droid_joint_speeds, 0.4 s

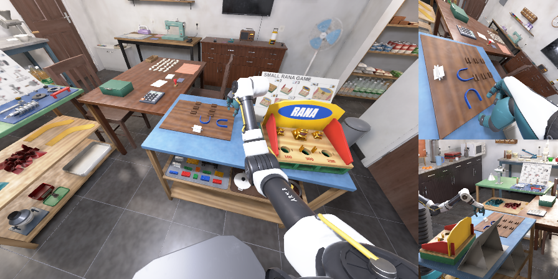R joints 56 16 76 20 -85 -10, 678 -340 948, 8 -1 -100, 99 12 8, 25, tips 15 19 124, 15 75 126, 6 43 74, -10 40 66, -21 39 59. Torso joints 276. Base. Head -17 41. Camera 118 -29 1375, 66 -22 -72, -30 -95 3

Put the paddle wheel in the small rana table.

[0.02, -0.48, -0.26, -0.73, 0.29, 0.80, 0.74, 0.000, 0.000, 0.000, 0.000, 0.000, 0.000, 0.000, 0.000, 0.000, 0.000, 0.000, 0.000, 0.000, 0.000, 0.000, 0.000, 0.000, 0.000, 0.000, 0.00, 0.00]
